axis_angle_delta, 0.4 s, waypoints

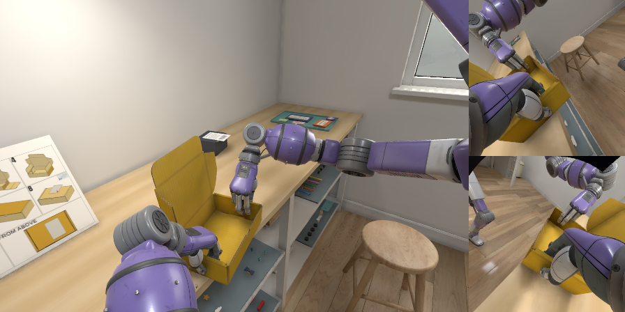R 578 -122 39, 0 1 -100, -22 97 1, 6, tips 16 36 122, 24 57 125, 6 58 124, -10 41 59. L 537 104 34, 3 -1 -100, -1 100 -1, 5, tips 14 -46 123, 23 -68 124, 6 -64 124, -10 -43 54. Base. Camera 231 350 516, 56 -69 -45, -79 -62 -4

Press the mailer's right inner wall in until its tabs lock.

right position: 0.2 -0.4 -1.3; rotation: -0.83 0.45 -0.32 0.4; gripper: 1.1; thumb: 0.0 -0.4 0.1; index: 0.0 0.2 0.0; middle: 0.0 0.2 0.1; ring: 0.0 0.0 0.3
left position: -0.3 0.3 -1.9; rotation: 0.21 0.97 0.14 2.5; gripper: 0.0; thumb: 0.3 -1.7 -0.7; index: 0.0 0.3 -0.1; middle: 0.0 0.5 -0.2; ring: 0.0 0.0 0.1
base: 0.1 0.0 0.0
